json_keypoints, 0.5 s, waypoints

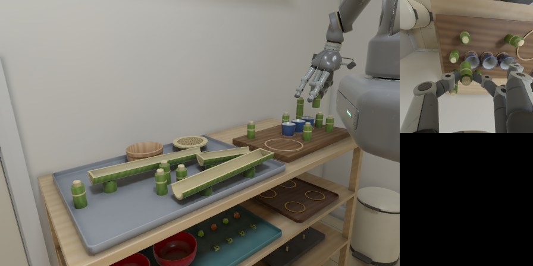R 157 -685 174, 20 -6 -98, 54 84 6, 24, tips 0 -25 175, 30 102 174, 0 22 177, -30 95 176. Base. Camera 240 514 355, 33 -90 -29, -94 -33 -4
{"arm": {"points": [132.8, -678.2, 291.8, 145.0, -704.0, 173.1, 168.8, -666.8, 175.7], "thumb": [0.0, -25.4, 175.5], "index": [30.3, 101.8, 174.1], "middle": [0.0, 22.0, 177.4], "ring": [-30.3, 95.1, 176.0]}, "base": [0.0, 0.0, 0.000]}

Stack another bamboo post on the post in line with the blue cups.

{"arm": {"points": [112.5, -708.9, 271.6, 128.2, -730.4, 153.7, 145.0, -705.7, 155.2], "thumb": [0.0, -15.4, 171.6], "index": [30.3, 107.7, 169.7], "middle": [0.0, 6.9, 171.6], "ring": [-30.3, 94.9, 176.0]}, "base": [0.0, -0.1, 0.000]}
